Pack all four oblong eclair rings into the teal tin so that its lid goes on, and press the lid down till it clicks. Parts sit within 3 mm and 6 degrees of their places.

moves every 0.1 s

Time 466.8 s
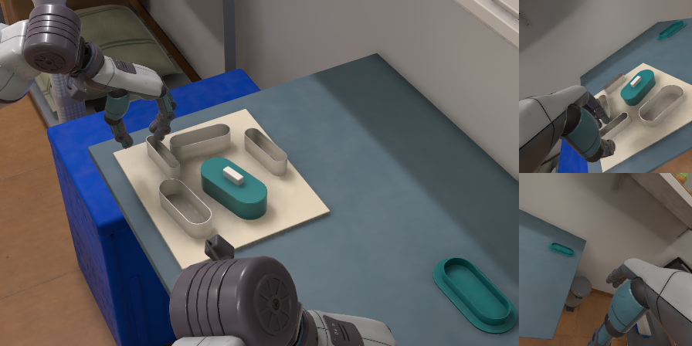C543 R522691367500600500598500520119t521486652i530630654m506630655e461666254 L448734522500600500411500454036t521470653i530414655m506414655e322729527

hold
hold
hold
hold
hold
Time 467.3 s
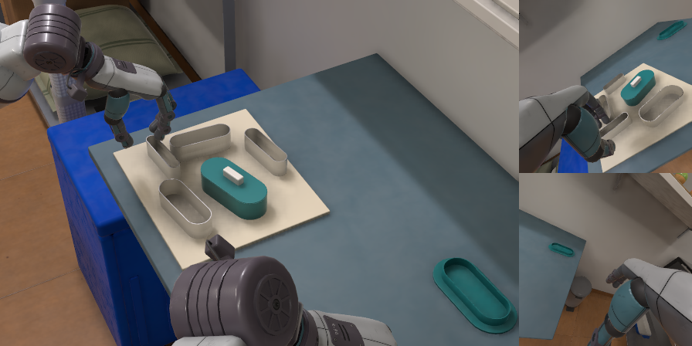C543 R522691367500600500598500520119t521486652i530630654m506630655e460665254 L448734522500600500411500454036t521470653i530414655m506414655e322729526

hold
L506496498500503500500
L512494496500507500500
L518493494500511500500
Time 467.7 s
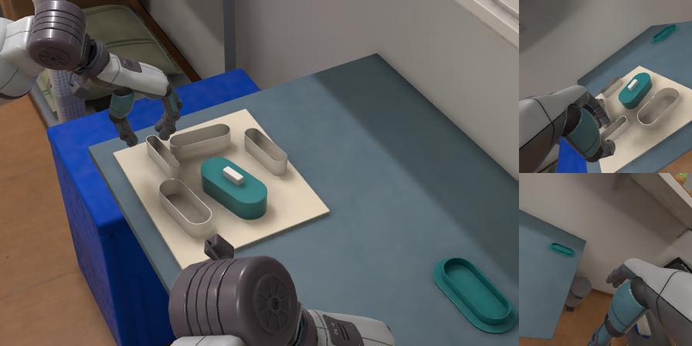C543 R522691367500600500598500520119t521486652i530630654m506630655e460665254 L451733521500600500408500461036t521470653i530414655m506414655e324727528

L522494493500515500500
L521495493500517500500
L517497494499519500500
L509499497499523499500
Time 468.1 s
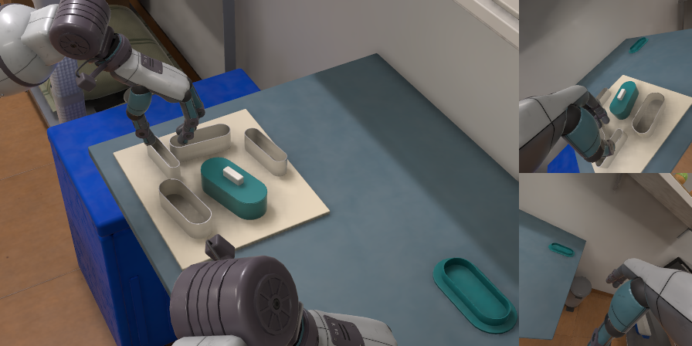C543 R523691367500600500598500520119t521486652i530630654m506630655e460665254 L459731518499600500401499483036t521470653i530414655m506414655e330721533

L503499499499527499500
L500500500499531500500e499491505
L500500501499535500500
L500500500499539500500e511489508
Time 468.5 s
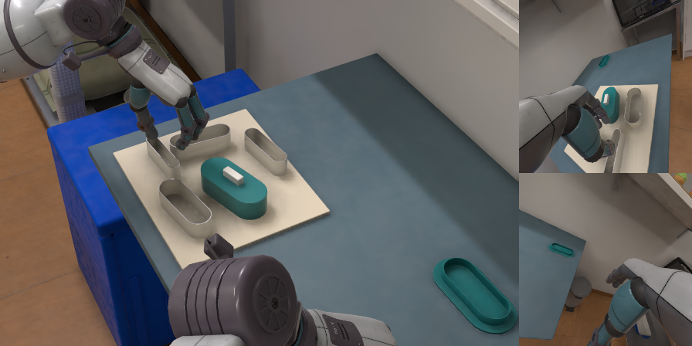C543 R522691367500600500598500520119t521486652i530630654m506630655e460665254 L459731518499600500407499536036t521470653i530414655m506414655e331716536

L500500500499541500500
L500500501499542500500e526489508
L500499501499542500500
L500500500499542501500
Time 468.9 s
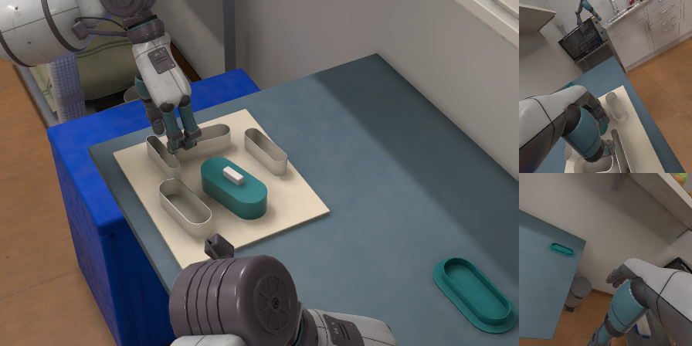C543 R522691367500600500598500520119t521486652i530630654m506630655e460665254 L459731518500600500439500579036t521470653i530414655m506414655e341712540

L500500500499541501500e542497502
L501499500500541501500e540490503
L501500500500541501500e538485504
L500499500500539501500e535481505
